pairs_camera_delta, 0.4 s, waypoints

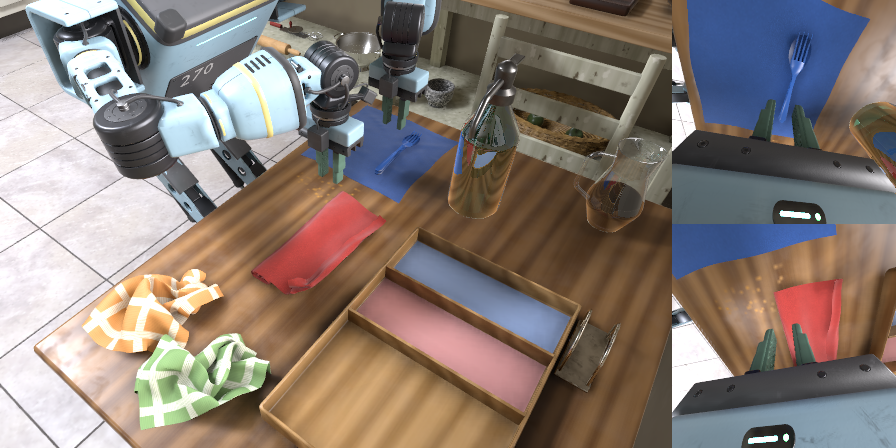R -10 -97 934, 0 72 70, 79 43 -44, 24. L 124 -221 1056, 1 70 71, 79 43 -43, 25. Base. Camera 1446, 0 -71 -71

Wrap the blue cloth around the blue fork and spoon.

R: position x=+0 y=+0 z=+0 rotation rx=+0.6 ry=-0.1 rz=+0.1 | L: position x=+0 y=+0 z=+0 rotation rx=+0.7 ry=-0.2 rz=+0.1 | base forward=+0 left=+60 turn_left=+0.0
